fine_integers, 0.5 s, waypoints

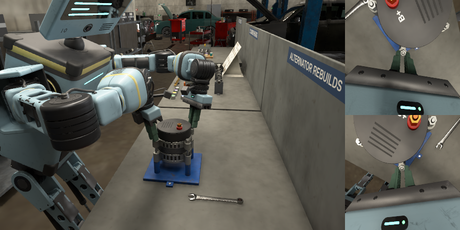R 400 -130 1001, 16 13 -98, 68 -74 1, 12. L 530 -11 1001, -15 -14 -98, -68 74 0, 12. Base. Camera 569 -885 1397, -12 92 -38, 99 12 -2
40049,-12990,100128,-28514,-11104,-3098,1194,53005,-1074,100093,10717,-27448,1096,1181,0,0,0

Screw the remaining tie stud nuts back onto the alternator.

39872,-12216,100115,-31258,3722,-3391,0,53118,-1879,100182,-3317,-29172,-354,0,-2,1,0
